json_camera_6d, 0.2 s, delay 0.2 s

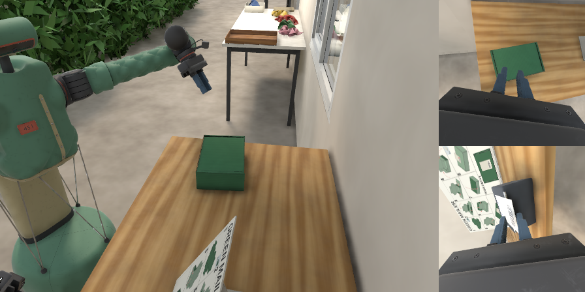R -372 360 687, 89 45 10, -43 72 54, 22. L -50 -212 1191, 50 85 17, -49 44 -75, 21. Base. Camera 753, 0 -85 -53
{"right": {"position": [-0.372, 0.360, 0.687], "rotation": [-0.172, 0.527, -0.832, -0.428, 0.721, 0.545], "gripper": 0.022}, "left": {"position": [-0.050, -0.212, 1.191], "rotation": [0.712, -0.293, -0.638, -0.490, 0.444, -0.751], "gripper": 0.021}, "base": [0.000, 0.000, 0.000]}

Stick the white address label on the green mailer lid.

{"right": {"position": [-0.373, 0.359, 0.687], "rotation": [-0.173, 0.527, -0.832, -0.428, 0.721, 0.545], "gripper": 0.000}, "left": {"position": [-0.050, -0.213, 1.192], "rotation": [0.712, -0.293, -0.638, -0.490, 0.444, -0.750], "gripper": 0.021}, "base": [0.000, 0.000, 0.000]}
